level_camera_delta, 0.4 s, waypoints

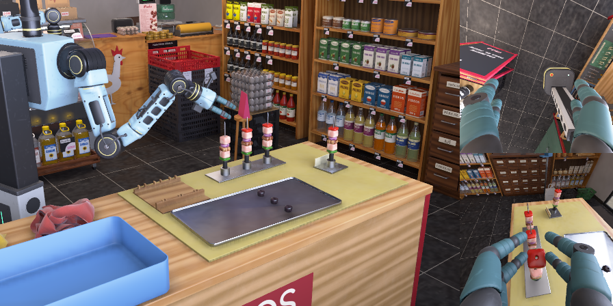R -10 496 1800, 74 53 40, 48 -1 -88, 26, tips 19 -21 131, 19 21 131, -19 22 131, -19 -22 131. L -756 448 2341, 0 100 0, 84 0 -55, 112, tips 19 66 131, 19 -66 131, -19 -66 131, -19 66 131. Base. Camera 751, 0 34 94, 100 0 0

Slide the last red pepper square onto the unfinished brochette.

R497502503500499500501t500500500i500500500m500494499r500506499 L500500500
